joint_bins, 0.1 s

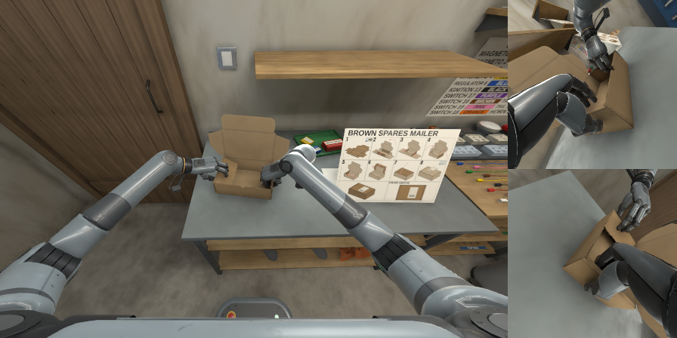R joints 28 29 -34 98 55 -70 -45, 568 -72 834, 19 -9 -98, 12 99 -7, 4, tips 16 33 124, 24 54 123, 6 54 123, -14 43 54. L joints 22 48 -27 96 98 -48 -64, 590 149 865, 27 -33 -90, -23 89 -40, 36, tips 16 -21 123, 26 -74 125, 6 -74 124, -13 -40 63. Torso joints 669. Base. Head 0 48. Camera 124 2 1423, 67 0 -74, 0 -100 0

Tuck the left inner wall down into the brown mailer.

128 128 128 128 128 128 128 1 128 128 128 128 128 128 128 128 128 128 128 128 136 128 123 123 127 117 126 76 128 127 128 128 128 128 128 128 128 128 128 128 128 128 128 128 128 128
